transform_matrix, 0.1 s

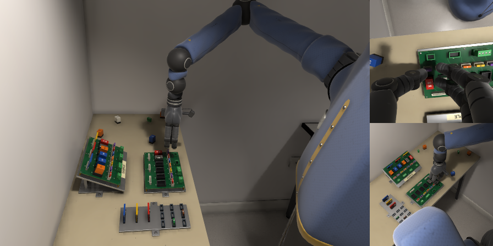R 662 -240 92, 2 2 -100, -30 95 1, 14, tips 0 -19 176, 15 18 178, -15 17 178. Base. Camera 312 745 748, 25 -84 -47, -94 -32 7
matrix: -0.953 -0.303 0.018 0.662 -0.302 0.953 0.016 -0.240 -0.022 0.010 -1.000 0.092; gripper: 0.014; thumb: 0.000 -0.019 0.176; index: 0.015 0.018 0.178; middle: -0.015 0.017 0.178
base: 0.000 0.000 0.000

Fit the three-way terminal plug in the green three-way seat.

matrix: -0.802 -0.597 0.017 0.680 -0.596 0.803 0.012 -0.262 -0.021 -0.001 -1.000 0.092; middle: -0.015 0.017 0.177
